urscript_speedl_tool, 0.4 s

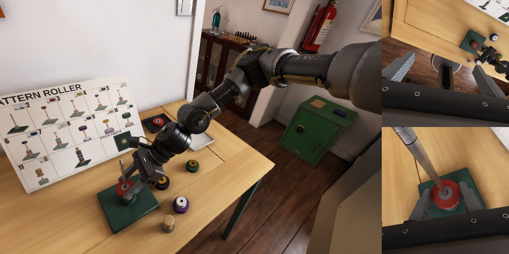R -141 499 321, -64 67 -37, -50 0 87, 51. L -324 69 182, 0 100 0, 64 0 77, 110. Camera 582, 7 62 78, 99 -11 0

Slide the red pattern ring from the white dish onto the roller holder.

speedl(in_tool([-0.014, 0.001, 0.013, 0.00, 0.00, 0.00]), a=5) # right
rq_move(159) # right
speedl(in_tool([0.000, 0.000, 0.000, 0.00, 0.00, 0.00]), a=5) # left
rq_move(0) # left
